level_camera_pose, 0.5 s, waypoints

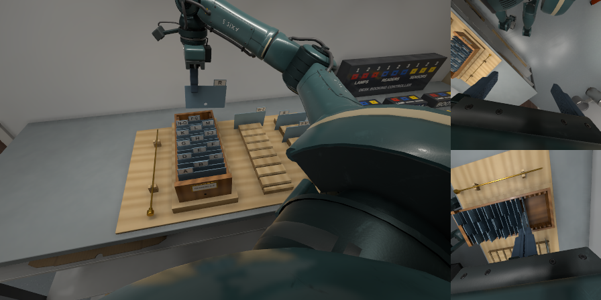R -92 264 533, -9 100 -3, -20 1 98, 1. L -318 -16 -8, 0 100 0, -69 0 -72, 110. Base. Head -46 44. Camera 497, 0 70 72, 100 0 0
R477566383491600497480501598001 L420496248500600500431500428110 B500500500 E500500

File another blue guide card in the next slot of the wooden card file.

R466580385490600497480501598000
